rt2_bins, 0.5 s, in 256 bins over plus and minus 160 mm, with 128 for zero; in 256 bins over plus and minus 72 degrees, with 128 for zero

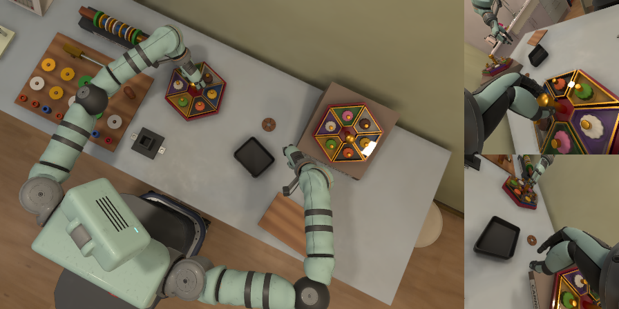R 542 -328 152, 0 1 -100, 70 72 0, 10, tips 12 23 104, 13 56 105, 5 36 62. L 640 69 99, 0 1 -100, 24 97 0, 25, tips 15 -21 105, 17 -58 105, 3 -58 105. Base. Camera 302 -224 1279, 15 5 -99, 46 -89 2

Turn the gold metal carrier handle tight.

0 128 128 128 128 128 128 221 128 128 128 128 128 128 128 128 128 128 128 127 128 128 123 224 127 130 129 129 128 129 128 127 129 128 128 128
